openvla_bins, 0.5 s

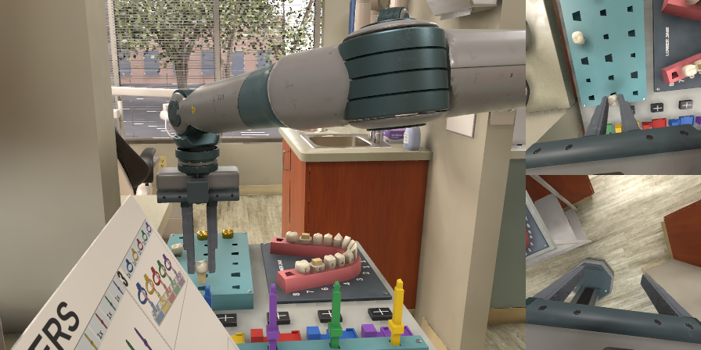R 345 -157 1239, 0 97 24, 44 -22 87, 128. L -104 152 753, 0 97 25, 99 -2 10, 23. Base. Camera 374, 0 -97 -24

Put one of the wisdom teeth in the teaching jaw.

128 128 128 128 128 128 255 157 103 166 128 61 110 41 128 128 128
